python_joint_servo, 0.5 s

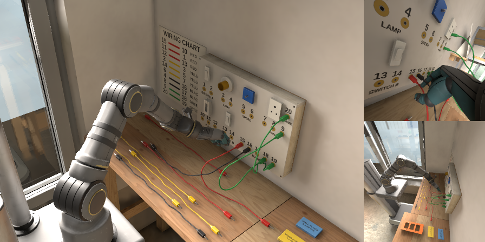R joints -22 42 -1 96 93 -50 -21, 616 62 143, 53 -7 -84, 39 -86 32, 9, tips 13 24 104, 13 55 105, 5 36 60. Torso joints 574. Base. Camera -183 -690 993, 52 64 -57, 77 -63 0
arm.servo_j([-0.392, 0.730, -0.022, 1.667, 1.616, -0.881, -0.367])
arm.gripper.move(0.009)
arm.move_thumb(0.013, 0.024, 0.104)
arm.move_index(0.013, 0.055, 0.105)
arm.move_middle(0.005, 0.036, 0.060)
torso.move(0.574)
base.move(0.000, 0.000, 0.000)

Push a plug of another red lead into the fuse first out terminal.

arm.servo_j([-0.412, 0.783, 0.015, 1.605, 1.628, -0.901, -0.929])
arm.move_index(0.013, 0.054, 0.105)
arm.move_middle(0.005, 0.037, 0.062)
